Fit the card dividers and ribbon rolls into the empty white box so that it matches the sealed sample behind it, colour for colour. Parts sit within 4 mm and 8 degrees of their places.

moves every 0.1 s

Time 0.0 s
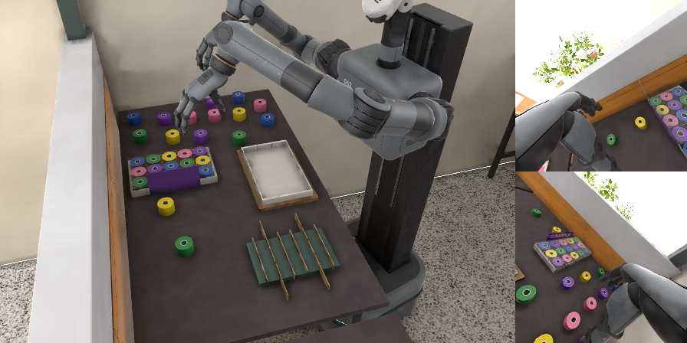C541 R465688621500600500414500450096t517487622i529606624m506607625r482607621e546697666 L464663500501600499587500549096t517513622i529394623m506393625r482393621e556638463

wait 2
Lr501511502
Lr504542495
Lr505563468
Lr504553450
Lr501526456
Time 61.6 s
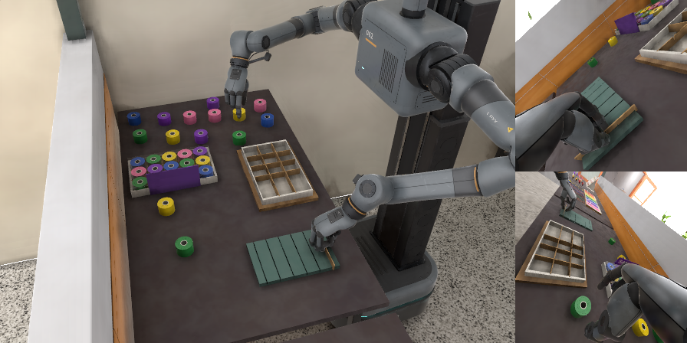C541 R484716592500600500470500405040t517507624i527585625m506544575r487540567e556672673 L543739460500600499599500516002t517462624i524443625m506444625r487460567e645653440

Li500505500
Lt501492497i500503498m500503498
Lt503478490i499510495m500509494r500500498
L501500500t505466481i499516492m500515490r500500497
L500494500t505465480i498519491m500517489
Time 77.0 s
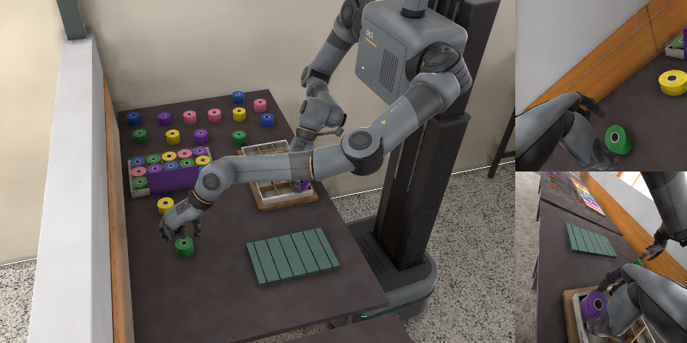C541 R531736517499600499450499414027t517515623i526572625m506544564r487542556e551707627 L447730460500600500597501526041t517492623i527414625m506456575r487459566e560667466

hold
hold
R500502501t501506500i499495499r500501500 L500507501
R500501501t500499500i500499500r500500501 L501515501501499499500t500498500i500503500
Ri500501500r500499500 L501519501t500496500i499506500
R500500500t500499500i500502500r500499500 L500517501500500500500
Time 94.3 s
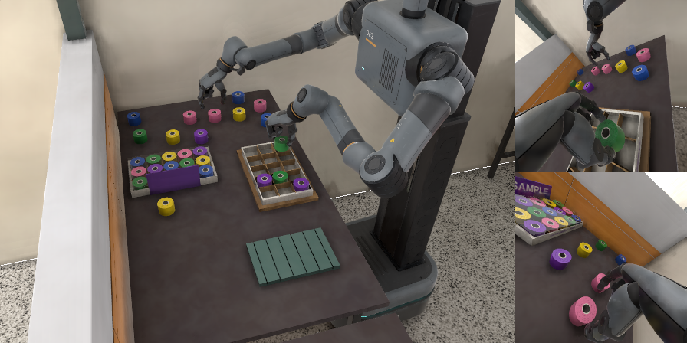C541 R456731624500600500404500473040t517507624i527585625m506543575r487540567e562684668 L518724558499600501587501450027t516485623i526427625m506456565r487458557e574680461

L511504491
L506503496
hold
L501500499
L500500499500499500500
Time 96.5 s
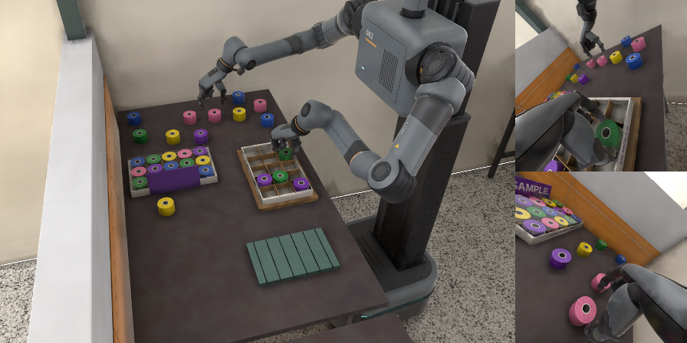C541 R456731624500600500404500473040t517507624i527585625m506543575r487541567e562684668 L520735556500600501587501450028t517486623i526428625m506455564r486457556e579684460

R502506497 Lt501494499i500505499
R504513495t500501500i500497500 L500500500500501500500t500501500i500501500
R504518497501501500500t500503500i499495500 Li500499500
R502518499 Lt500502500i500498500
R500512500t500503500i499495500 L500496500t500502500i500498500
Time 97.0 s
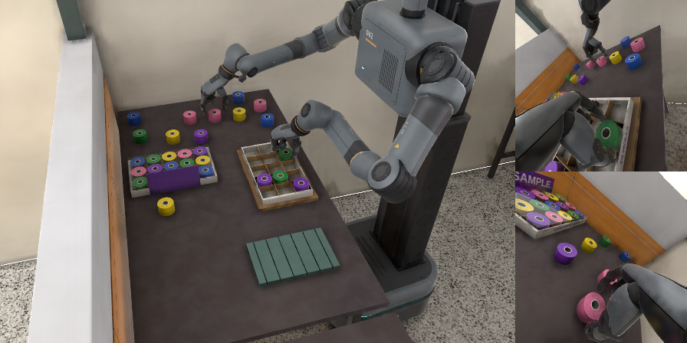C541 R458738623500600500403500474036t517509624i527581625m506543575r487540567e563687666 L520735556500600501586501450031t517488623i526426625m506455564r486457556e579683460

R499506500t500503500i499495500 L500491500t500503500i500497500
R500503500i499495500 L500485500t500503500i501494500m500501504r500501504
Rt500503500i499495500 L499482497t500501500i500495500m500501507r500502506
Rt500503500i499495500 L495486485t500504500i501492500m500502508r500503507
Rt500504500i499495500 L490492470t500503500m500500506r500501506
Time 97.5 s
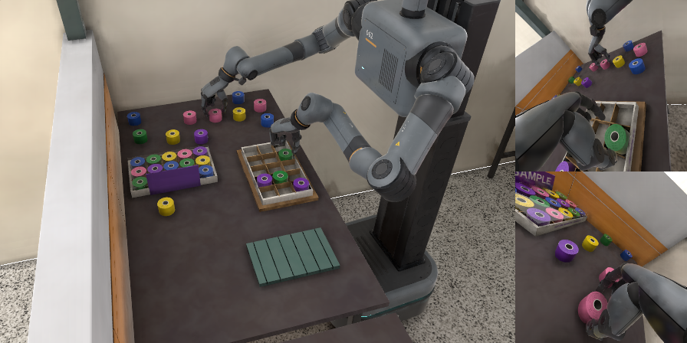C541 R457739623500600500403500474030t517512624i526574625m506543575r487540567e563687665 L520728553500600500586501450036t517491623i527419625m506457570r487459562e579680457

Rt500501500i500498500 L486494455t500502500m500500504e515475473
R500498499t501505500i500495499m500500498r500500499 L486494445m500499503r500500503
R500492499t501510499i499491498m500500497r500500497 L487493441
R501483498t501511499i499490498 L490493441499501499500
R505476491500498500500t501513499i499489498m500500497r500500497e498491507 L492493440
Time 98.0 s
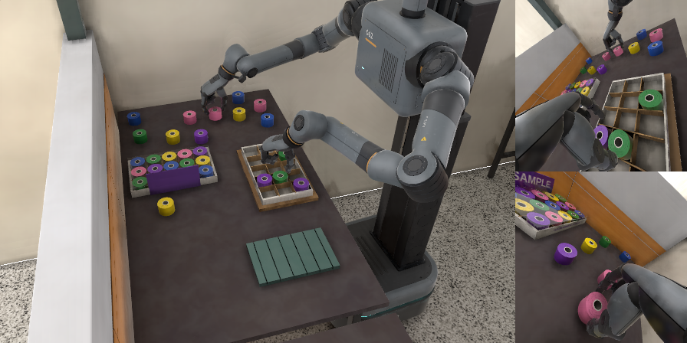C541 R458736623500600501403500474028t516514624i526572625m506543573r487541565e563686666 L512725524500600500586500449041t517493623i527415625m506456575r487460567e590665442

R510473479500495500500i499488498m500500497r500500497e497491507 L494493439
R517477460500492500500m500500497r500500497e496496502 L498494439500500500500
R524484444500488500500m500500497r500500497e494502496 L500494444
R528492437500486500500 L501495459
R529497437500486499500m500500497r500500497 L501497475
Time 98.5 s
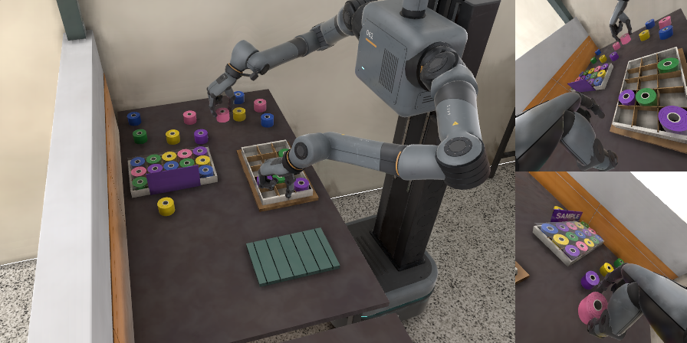C541 R468726599499600501409500458027t515514624i526572625m506544568r487541560e560685666 L511722495500600500586500449041t517493623i527415625m506456575r487460567e604648434

R530499438499486499500 L501499486
R533499440499485500500t503512499m500500497r500501498 L500500493
R538499441500484500500 L500500497
R541498444500485500500
R544498446499485500500m500501498r500501499
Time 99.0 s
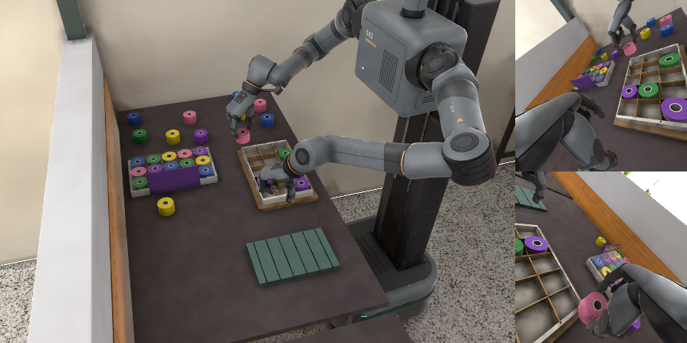C541 R487725567499600501425500434027t516514624i526572625m506544565r487541558e554692657 L511721491500600500586500449041t517493623i527415625m506456575r487460567e606646434

R548499449499485499500
R551499452500486499500
R552499453500487500500
R553499455500488500500
R551500458500489499500
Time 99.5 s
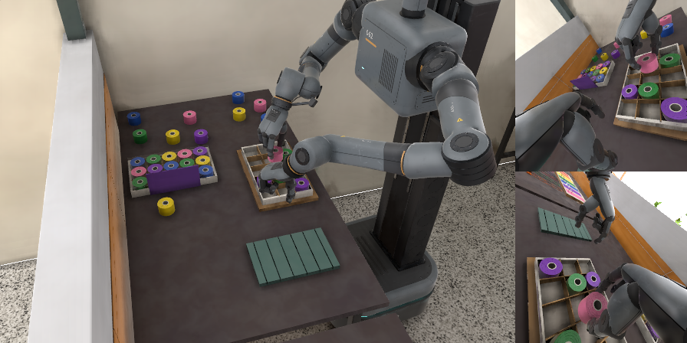C541 R515724541499600501444500417028t516514624i526572625m506545563r487542557e551699644 L511721491500600500586500449041t517493623i527415625m506456575r487460567e605646434

R538502469499492499500
R524504480
R512503490
R506502495
R503501498
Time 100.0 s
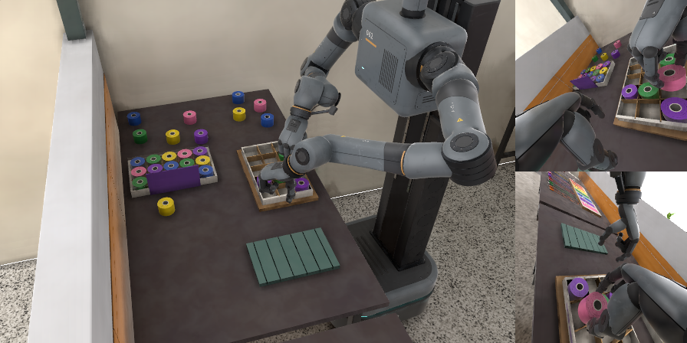C541 R528725530500600500450500414028t516514624i526572625m506545563r487542557e551704637 L511721491500600500586500449041t517493623i527415625m506456575r487460567e605646434

hold
R500500500500499500500
hold
hold
hold
R500504500
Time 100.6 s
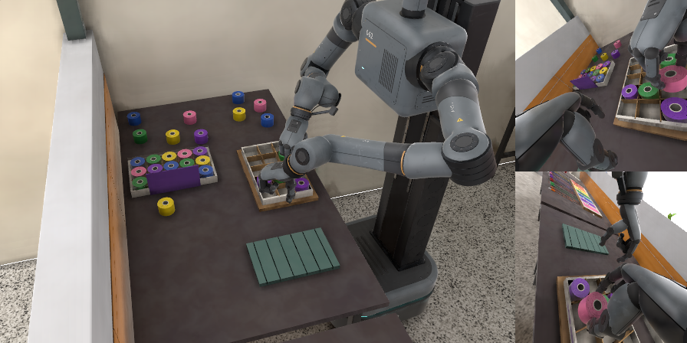C541 R528726530500600500451500413028t516514624i526572625m506545563r487542557e551703637 L511721491500600500586500449041t517493623i527415625m506456575r487460567e605646434

R500509500
R500512500
R500513500
R500514500
R500514500
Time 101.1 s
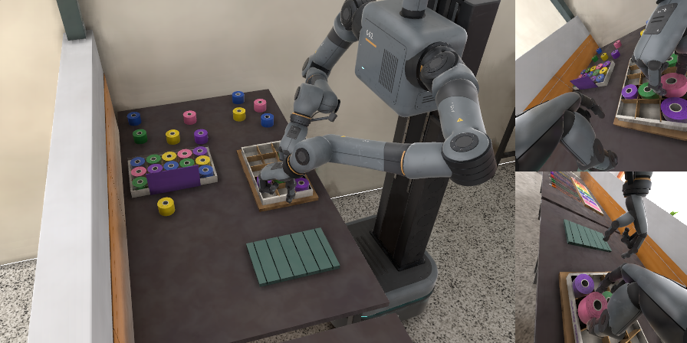C541 R528732530500600500450500413028t516514624i526572625m506545563r487542557e553704638 L511721491500600500586500449041t517493623i527415625m506456575r487460567e606646434

R500511500
R500509500
R500505500
hold
hold
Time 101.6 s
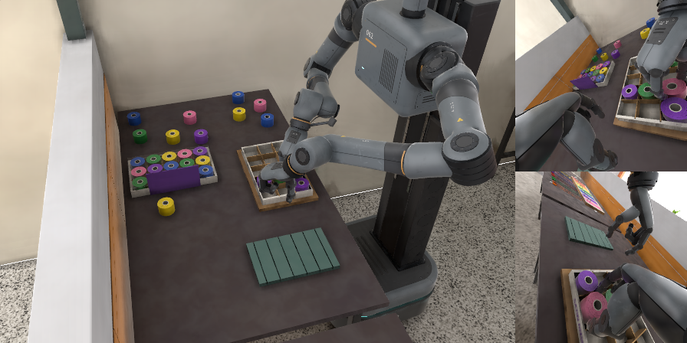C541 R528735530500600499451499413028t516514624i526572625m506545563r487542557e554704638 L511721491500600500586500449041t517493623i527415625m506456575r487460567e606646434

L500500500
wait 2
R500501501501501500500t501506500i499494499
R500500501t500499500i500499500
Ri500501500
R500499500t500499500i500502500
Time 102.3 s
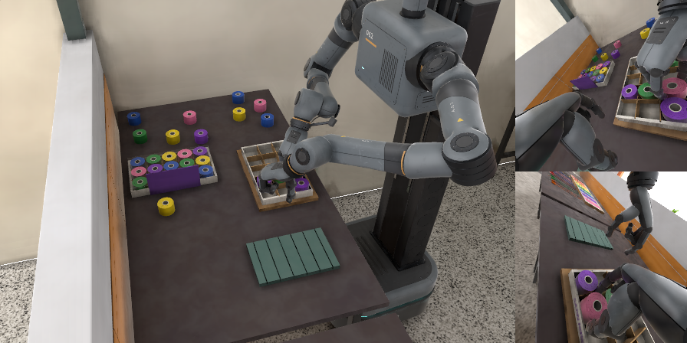C541 R528735530500600500450500413031t516512624i526573625m506545563r487542557e555704638 L511721491500600500586500449041t517493623i527415625m506456575r487460567e606646434

R500496500t500499500i500503500
R500492500t500498500i500503500
R500485500t501495500i501508500m500499504r500499504
R498482502500501500500t501499500i501504500m500498507r500498506
R487488512500503500500t501495500i501508500m500499509r500498507
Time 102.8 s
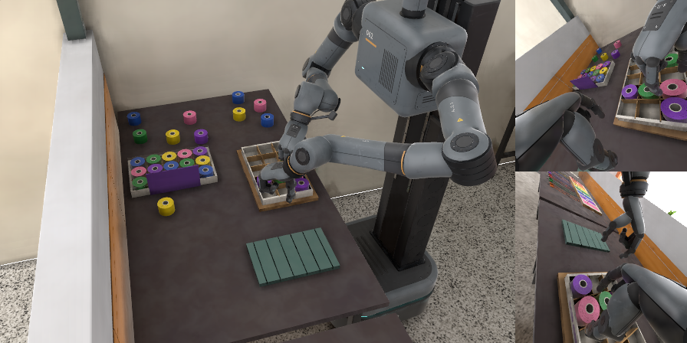C541 R527729531500600500449500414036t517509624i527580625m506543568r487541561e553704637 L511721491500600500586500449041t517493623i527415625m506456575r487460567e606646434

R474496524500506500500t500498500r500499505
R463499536500511500500t500499500m500501505r500500504
R457500544500515500500
R455500548500518500500
R456500550500521500500
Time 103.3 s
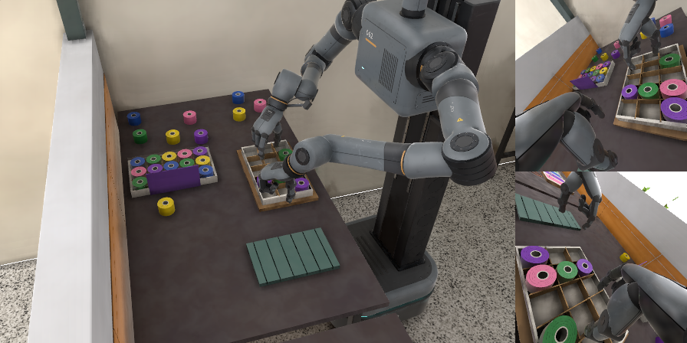C541 R508729550500600500431500427041t517507624i527585625m506544574r487540566e556698650 L511721491500600500586500449041t517493623i527415625m506456575r487460567e606646434

R458500551500524500500e513491519
R459501553500527501500e513494515
R463501554501530501500e514498510
R466500556501530500500
R469500558501527501500
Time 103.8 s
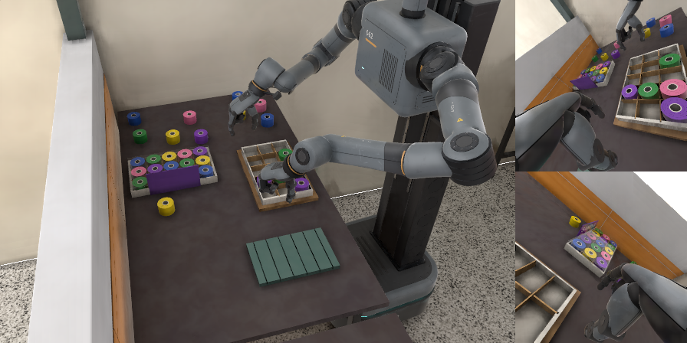C541 R486729579501600500405500470041t517507624i527585625m506544575r487540566e564696657 L511721491500600500586500449041t517493623i527415625m506456575r487460567e606646434

R473501561501523501500
R479501564500522500500
R485501564500522500500
R493501565501522501500e521493511
R499500566501521501500
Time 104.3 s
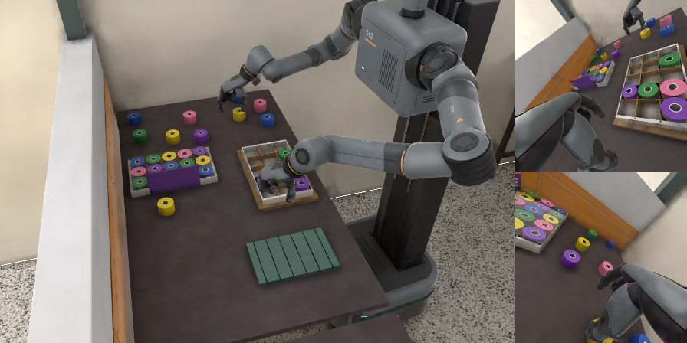C541 R476729617500600499401500516041t517507624i527585625m506544575r487540566e574693663 L511721491500600500586500449041t517493623i527415625m506456575r487460567e606646434

R504500567501520500500
R506501566501519500500
R507502565501519500500
R507503561501518500500e518495504
R505503546501511500500
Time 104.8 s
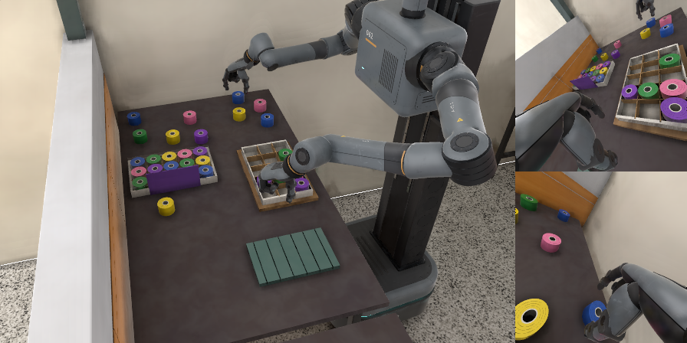C541 R479730651500600500412500548041t517507624i527585625m506544575r487540566e586690666 L511721491500600500586500449041t517493623i527415625m506456575r487460567e606646434

R503503529500505500500
R502503516
R501502507
R500501503
hold
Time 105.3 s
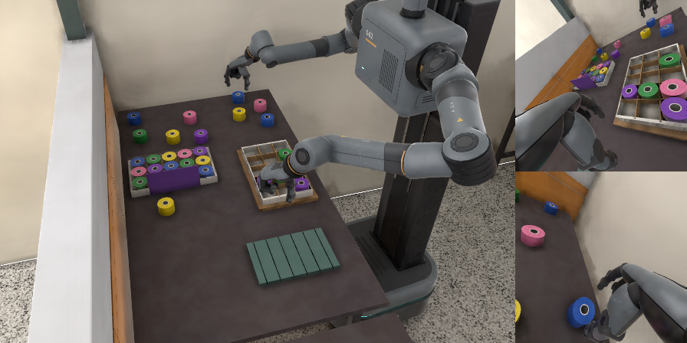C541 R479731658500600500413500550041t517507624i527585625m506544575r487540566e589689667 L511721491500600500586500449041t517493623i527415625m506456575r487460567e606646434

R500500500
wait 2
R501505494
R502512491t500501500i500499500
R501517494t500504500i500497500
R500519497
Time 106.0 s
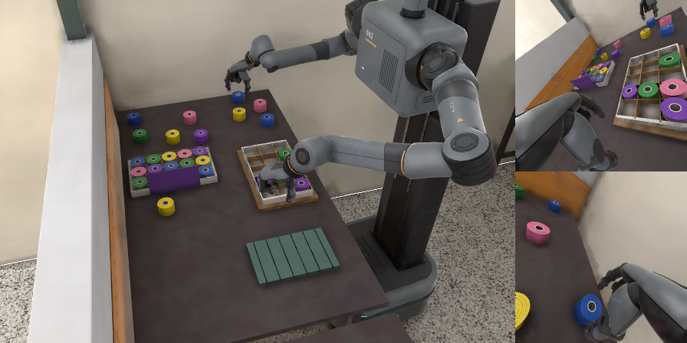C541 R480735655500600500413500550039t517508624i527584625m506544575r487540566e589690666 L511721491500600500586500449041t517493623i527415625m506456575r487460567e606646434

R500513500501500500500i500497500
R500507500t500502500i500496500
R500502500500500500500t500502500i500496500
Ri500495500
Rt500503500i500494500
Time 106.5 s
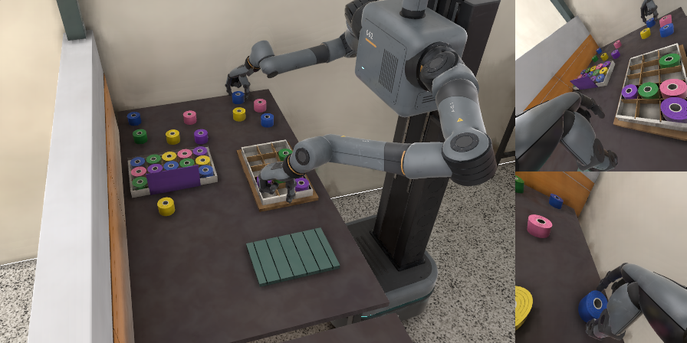C541 R479739655500600500413500550032t517512624i526578625m506544575r487540566e589691665 L511721491500600500586500449041t517493623i527415625m506456575r487460567e606646434

Rt500503500i500494500
Rt500504500i500493500
R500499500t500499500i500498500
R500493500t500504500i499495499
R500484498500499500500t500508499i499491498m500500497r500500497
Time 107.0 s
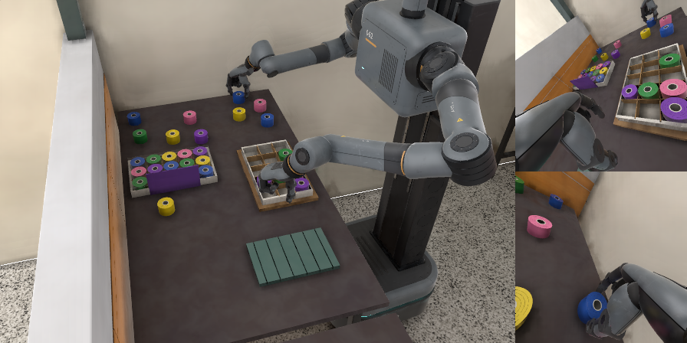C541 R479738655500600500413500550029t517513624i526573626m506544575r487540566e589691665 L511721491500600500586500449041t517493623i527415625m506456575r487460567e606646434

R499476490500497500500t501512498i499489497e496493507
R497473479500493500500m500500497r500500497
R494477460500486500500t502513498i499488497m500500497r500500497
R492484443500479499500m500500497r500500497
R491492435500477499500t502512499m500500497
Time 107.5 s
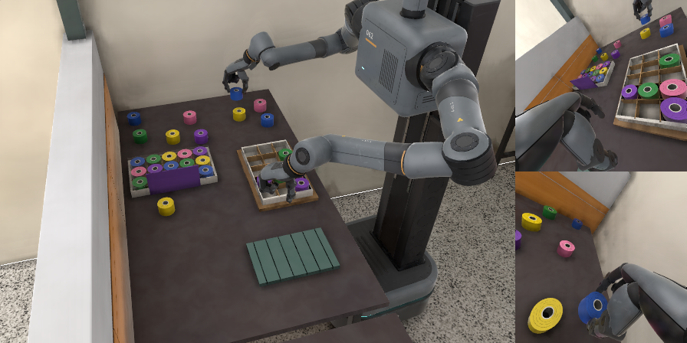C541 R477727639500600501405500531027t516514623i526572625m506544570r487540562e583689667 L511721491500600500586500449041t517493623i527415625m506456575r487460567e606646434

R491496433500477500500m500500497r500500497e471500498
R494498432499475500500e470500497
R497499432499474500500m500500497r500501497e470501495
R503499433499473500500
R509499434499471500500
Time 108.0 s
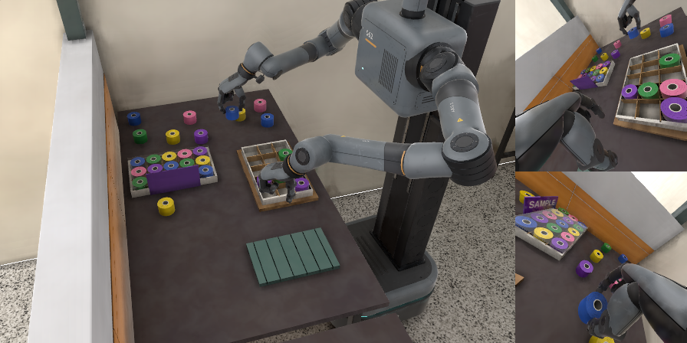C541 R475725602500600501401500485027t516514623i526572625m506544566r487541558e567689665 L511721491500600500586500449041t517493623i527415625m506456575r487460567e606646434

R516499434499471500500m500501498r500501499
R522498436499472499500
R528498439499472499500
R534499441499473500500
R538499444499476500500
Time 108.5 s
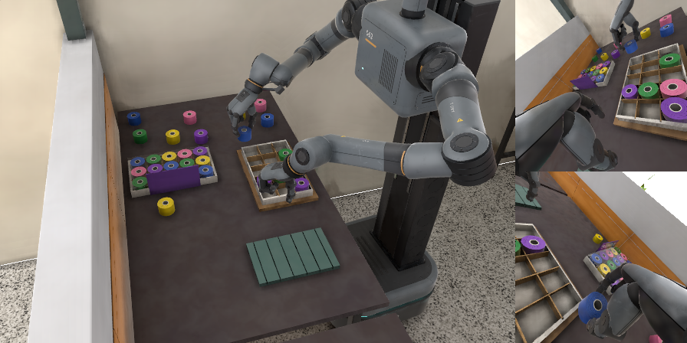C541 R489725569500600501422500437028t516514623i526572625m506545564r487542557e555691659 L511721491500600500586500449041t517493623i527415625m506456575r487460567e606646434

R541499445499478499500
R542500447499479499500
R539500450499480500500
R529502463499487500500
R518503477500495499500
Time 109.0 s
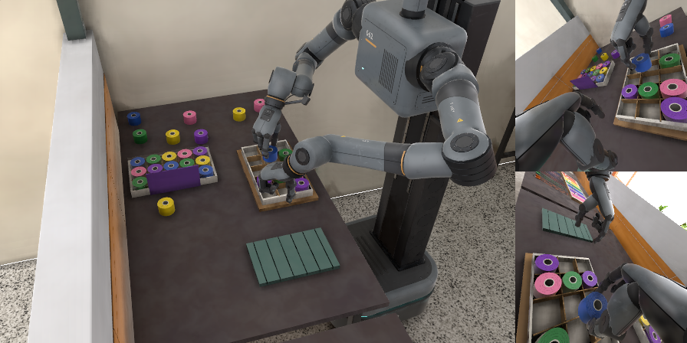C541 R509725542499600501449500414028t516514623i526572625m506545564r487542557e547696647 L511721491500600500586500449041t517493623i527415625m506456575r487460567e606646434

R510503488
R505501494499499500500
R502501497
hold
R500500500
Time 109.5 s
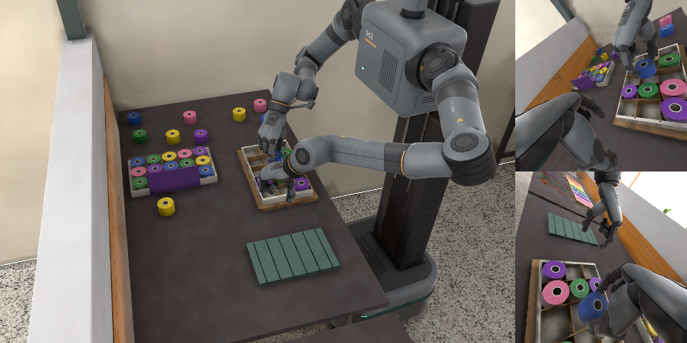C541 R512726539500600500450500413028t516514623i526572625m506545564r487542557e547698644 L511721491500600500586500449041t517493623i527415625m506456575r487460567e606646434

hold
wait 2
R500505501t503512499r500501500
R501510501
R501512501
R501512501
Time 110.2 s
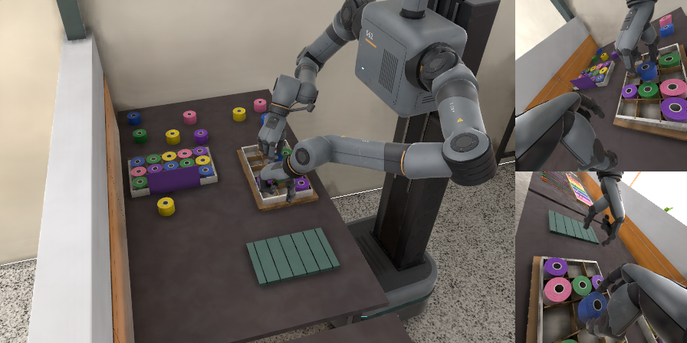C541 R512729539500600500450500413028t517514623i526572625m506545564r486543557e548698645 L511721491500600500586500449041t517493623i527415625m506456575r487460567e606646434

R500513500
R500514500
R500512500
R500509500
hold
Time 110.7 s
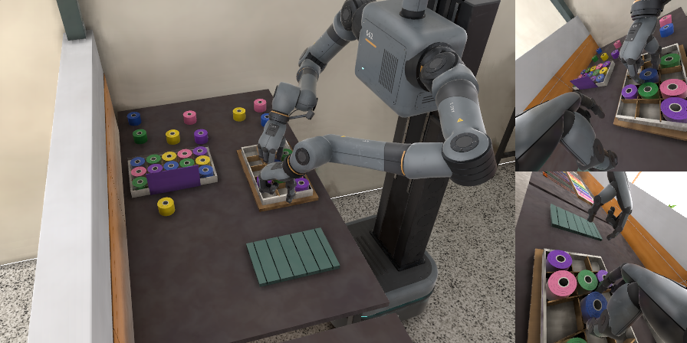C541 R512736539500600500450500413028t517514623i526572625m506545564r486543557e551699645 L511721491500600500586500449041t517493623i527415625m506456575r487460567e606646434

hold
hold
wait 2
Rt501506500i499494499
R500500500501501500500t500499500i500499500
Ri500501500
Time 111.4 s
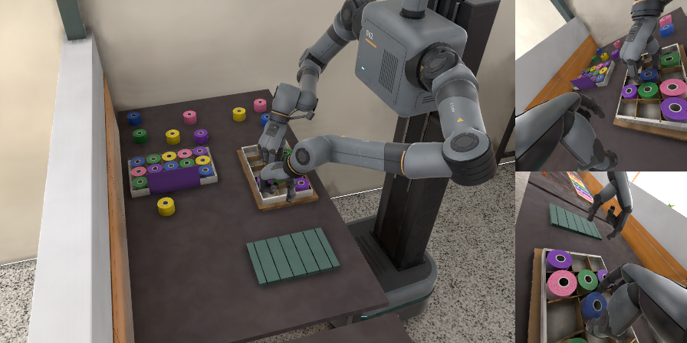C541 R512736539500600500450500414030t517512624i526572625m506545564r486543557e551699645 L511721491500600500586500449041t517493623i527415625m506456575r487460567e606646434

R500499500t500499500i500502500
R500496500t500499500i500503500
R500492500t500498500i500503500
R500485500t501496500i501507500m500499504r500499504
R498481502t500499500i500505500m500499507r500499505
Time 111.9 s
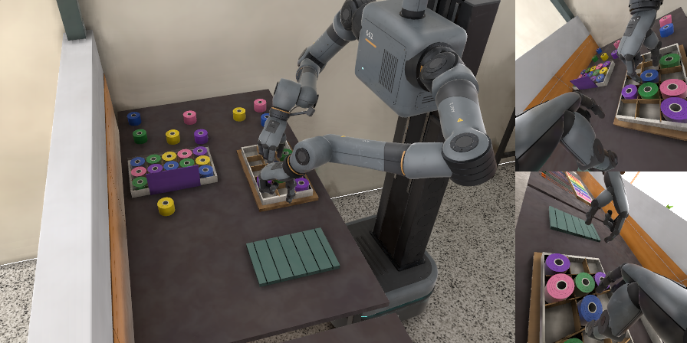C541 R512731539500600501450500414035t517509624i526578625m506544566r487542559e550699645 L511721491500600500586500449041t517493623i527415625m506456575r487460567e606646434

R487487509500497500500t500495500i501509500m500498508r500499505
R474497519500493499500t500498500m500500506r500499505
R461501529500489499500m500500504r500499504
R454501535500485500500m500501503r500499504
R451500537500482500500
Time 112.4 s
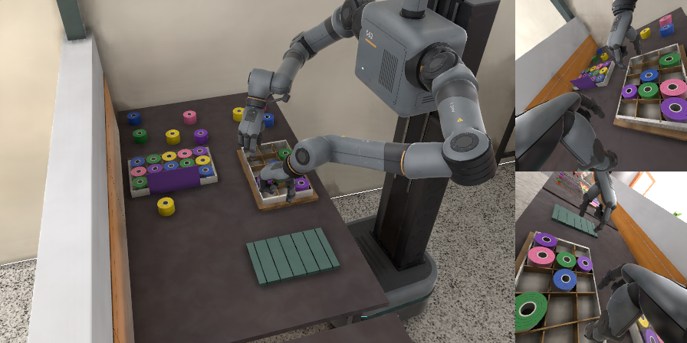C541 R494730553500600501467501405041t517507624i527585625m506544574r487541566e543688653 L511721491500600500586500449041t517493623i527415625m506456575r487460567e606646434

R450499538500481499500
R450499537499480499500
R450500538499479499500
R450500538500479499500
R451500537500479500500
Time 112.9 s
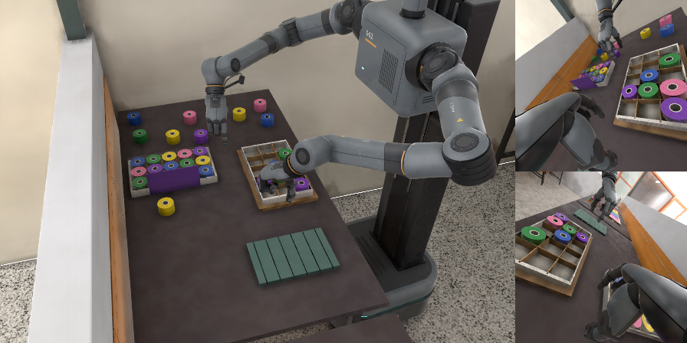C541 R466730574500600501504501400041t517507624i527585625m506544575r487541566e531675654 L511721491500600500586500449041t517493623i527415625m506456575r487460567e606646434

R452501535500479500500
R456502533500482500500
R468502525500489500500
R480503516
R489503509501499500500
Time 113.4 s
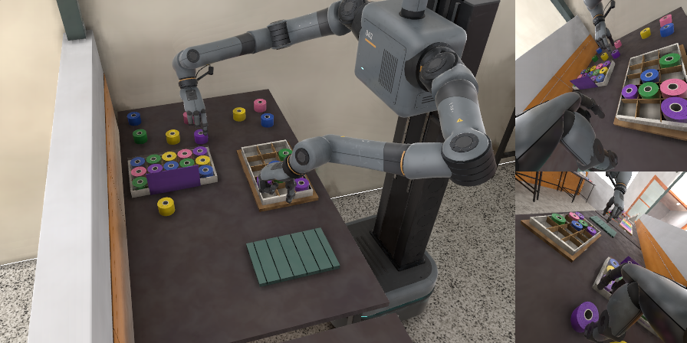C541 R448731587500600500526500403041t517507624i527585625m506544575r487541566e520671641 L511721491500600500586500449041t517493623i527415625m506456575r487460567e606646434

R494502505
hold
hold
hold
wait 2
R500507502
